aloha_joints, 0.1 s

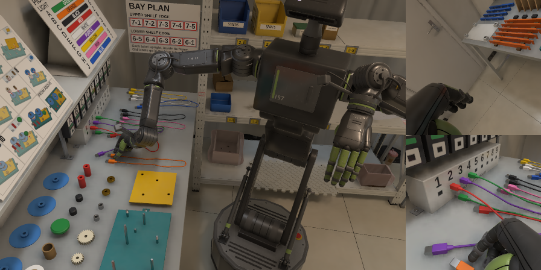R joints 69 70 -106 89 -135 89 9, 377 -601 16, 36 -44 -82, -78 -62 -1, 10, tips 15 29 124, 15 65 125, 6 43 74, -10 40 66, -22 39 59. L joints 103 49 -70 115 76 -98 63, 460 177 373, 0 0 -100, -100 0 0, 96, tips 15 12 123, 21 -106 124, 4 -106 125, -13 -107 122, -28 -104 102. Torso joints 455. Base. Camera 1153 124 889, -73 -32 -60, -44 90 6
[1.798, 0.847, -1.224, 2.015, 1.333, -1.709, 1.105, 1.00, 0.015, 0.012, 0.123, 0.021, -0.106, 0.124, 0.004, -0.106, 0.125, -0.013, -0.107, 0.122, -0.028, -0.104, 0.102, 1.199, 1.226, -1.848, 1.557, -2.360, 1.548, 0.159, 0.10, 0.015, 0.029, 0.124, 0.015, 0.065, 0.125, 0.006, 0.043, 0.074, -0.010, 0.040, 0.066, -0.022, 0.039, 0.059, 0.455, 0.000, 0.000, 0.000]

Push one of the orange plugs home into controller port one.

[1.798, 0.845, -1.225, 2.014, 1.333, -1.709, 1.106, 1.00, 0.015, 0.012, 0.123, 0.021, -0.106, 0.124, 0.004, -0.106, 0.125, -0.013, -0.107, 0.122, -0.028, -0.104, 0.102, 1.189, 1.218, -1.849, 1.543, -2.359, 1.537, 0.164, 0.04, 0.015, 0.032, 0.124, 0.015, 0.061, 0.125, 0.006, 0.043, 0.074, -0.010, 0.040, 0.066, -0.021, 0.039, 0.059, 0.455, 0.000, 0.000, 0.000]
